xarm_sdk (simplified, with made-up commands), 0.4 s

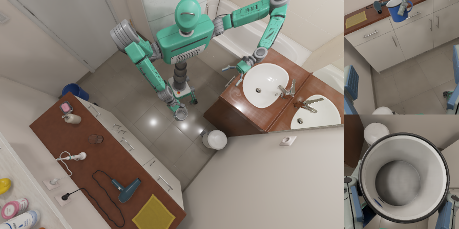R 534 -258 1137, 60 27 -76, 41 -91 0, 82. L 454 117 1240, 17 -92 -35, -99 -16 -6, 116. Base. Camera 690 -380 1994, -21 7 -98, 40 91 -2
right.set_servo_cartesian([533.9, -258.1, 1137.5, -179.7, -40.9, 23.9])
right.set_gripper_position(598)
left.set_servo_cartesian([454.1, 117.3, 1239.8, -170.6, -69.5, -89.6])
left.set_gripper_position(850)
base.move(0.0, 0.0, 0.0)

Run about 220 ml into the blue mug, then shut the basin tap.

right.set_servo_cartesian([533.3, -259.5, 1137.8, -179.7, -40.9, 23.8])
right.set_gripper_position(528)
left.set_servo_cartesian([453.4, 115.9, 1240.3, -170.6, -69.4, -89.7])
base.move(12.9, 109.8, 6.6)
